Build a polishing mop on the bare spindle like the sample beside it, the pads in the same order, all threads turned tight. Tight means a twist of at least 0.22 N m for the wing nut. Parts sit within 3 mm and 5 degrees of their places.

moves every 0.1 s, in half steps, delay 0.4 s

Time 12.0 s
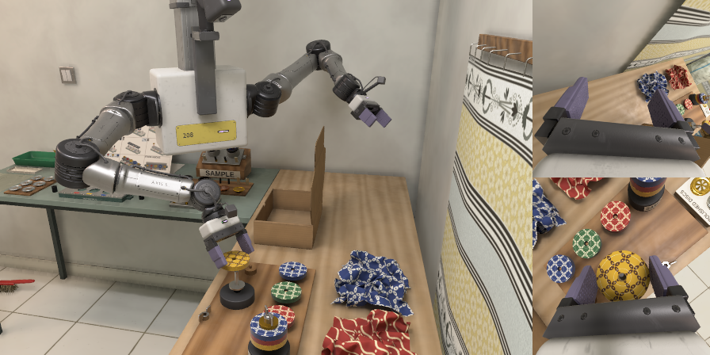C519 R482637493545577454429500430079e383577510 L597577609554555437435480427094e556529715

R500516500
hold
R500500500
hold
R502500501500500500500
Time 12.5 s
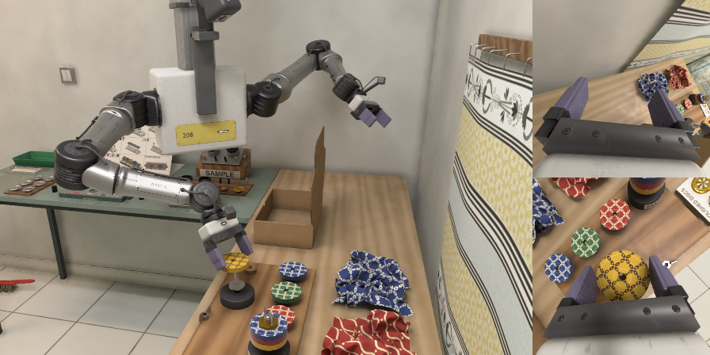C519 R482638493545577454429500429079e383578510 L597577609554555436435480427094e556529715

hold
hold
hold
R500492500
R501486498
R506488496
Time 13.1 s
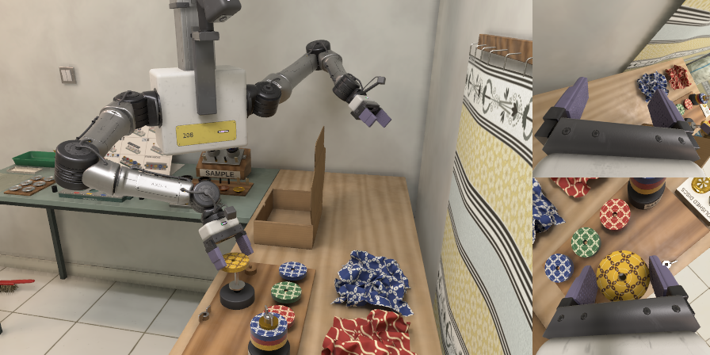C519 R482638493545577454429500430079e383578510 L597577609554555437435480427094e556529715

R511496496
R509498500
hold
R500500500
hold
hold
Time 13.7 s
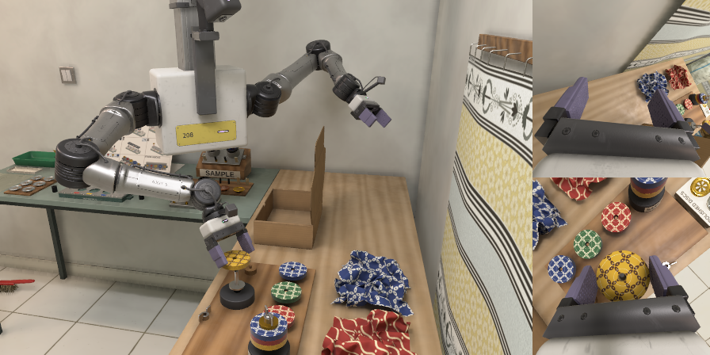C519 R483636493545577455429500430079e384577510 L597577609554555437435480427094e556529715

hold
R500502500
R499504502
R499508502
R500510500
R500512500
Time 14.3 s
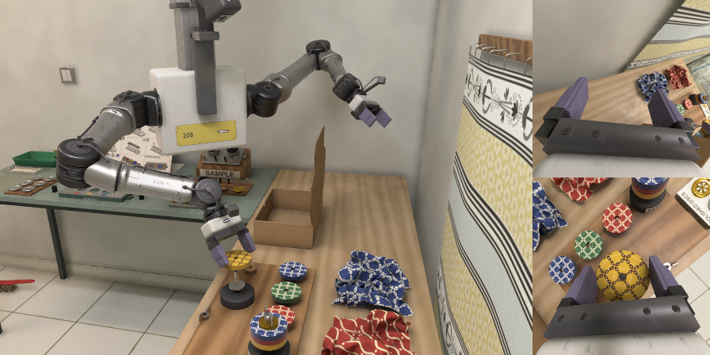C519 R483636493545577454429500430079e384577510 L597577609554555437435480427094e556529715

R500512500
R500512500
R500508500
R500504500
hold
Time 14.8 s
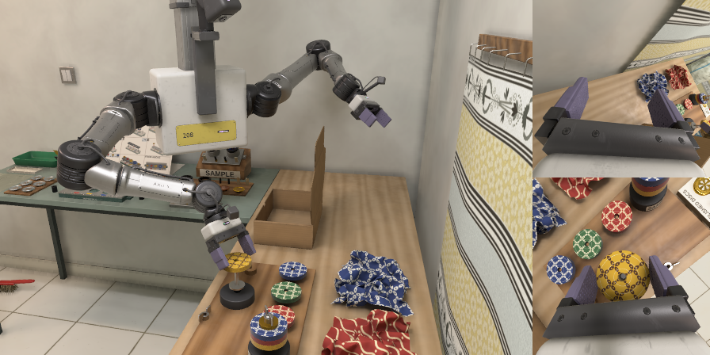C519 R483638493545577454429500430079e384579510 L597577609554555437435480427094e556529715

hold
R500516500
R500534500
R501546503
R501548503
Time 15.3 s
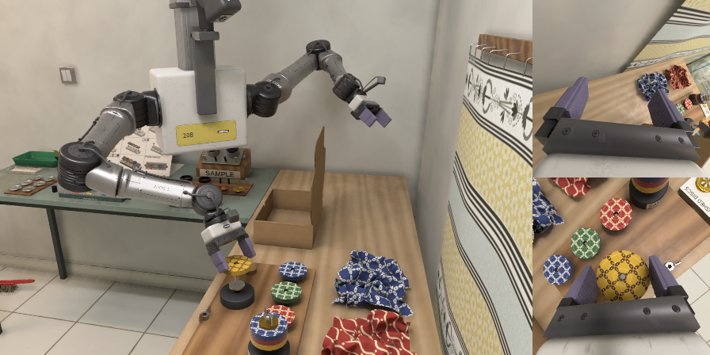C519 R483640493545577454429500430079e384580511 L597577609554555437435480427094e556529715

R500544500
R500536500500500500515
R500520500
hold
hold
